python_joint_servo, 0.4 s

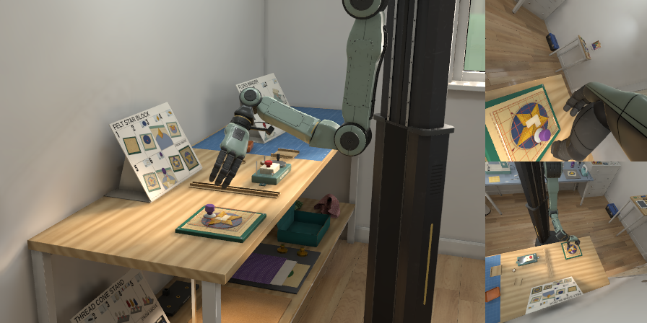R joints 46 -3 114 44 -99 -107, 446 -173 151, 39 -19 -90, 43 90 -1, 69, tips 19 12 148, 27 101 150, 5 100 150, -16 101 146. Torso joints 794. Base. Camera 1136 1503 746, -39 -87 -29, -91 41 0
arm.servo_j([0.800, -0.057, 1.997, 0.760, -1.730, -1.874])
arm.gripper.move(0.069)
arm.move_thumb(0.019, 0.012, 0.148)
arm.move_index(0.027, 0.101, 0.150)
arm.move_middle(0.005, 0.100, 0.150)
arm.move_ring(-0.016, 0.101, 0.146)
torso.move(0.794)
base.move(0.000, 0.000, 0.000)

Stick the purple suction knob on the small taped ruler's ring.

arm.servo_j([0.814, -0.065, 2.084, 0.775, -1.801, -1.825])
